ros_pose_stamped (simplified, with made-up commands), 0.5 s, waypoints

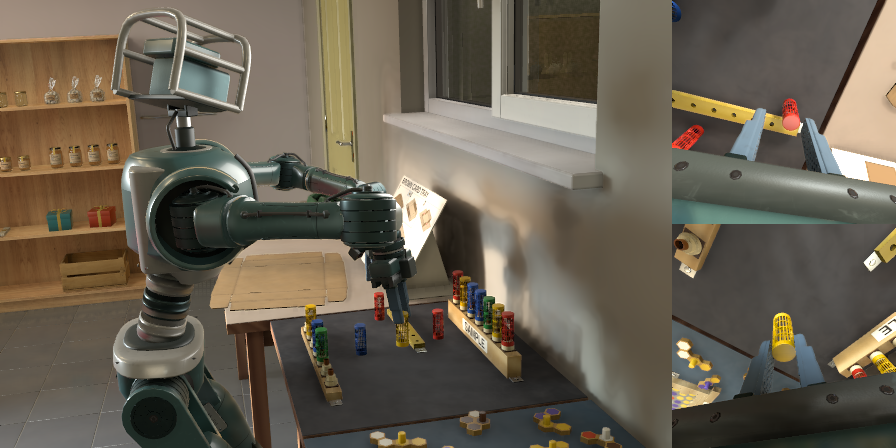R 423 -133 147, 15 -10 -98, 60 80 1, 24. L 439 222 112, -1 0 -100, -6 100 0, 41. Base. Camera 92 -1508 670, 15 96 -23, 99 -16 -5
right_pose: {position: {x: 0.4227, y: -0.1334, z: 0.1474}, orientation: {x: 0.314, y: 0.945, z: -0.025, w: 0.085}}
right_gripper: {position: 0.0243}
left_pose: {position: {x: 0.4390, y: 0.2220, z: 0.1118}, orientation: {x: 0.031, y: -0.999, z: 0.001, w: 0.005}}
left_gripper: {position: 0.0414}
base: {forward: 0.0000, left: 0.0000, turn_left: 0.000}

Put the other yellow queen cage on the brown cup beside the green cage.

right_pose: {position: {x: 0.3026, y: -0.1011, z: 0.1444}, orientation: {x: 0.264, y: 0.961, z: -0.022, w: 0.079}}
right_gripper: {position: 0.0214}
left_pose: {position: {x: 0.4554, y: 0.2384, z: 0.0853}, orientation: {x: 0.005, y: -1.000, z: -0.002, w: 0.003}}
base: {forward: -0.0002, left: -0.0001, turn_left: 0.000}
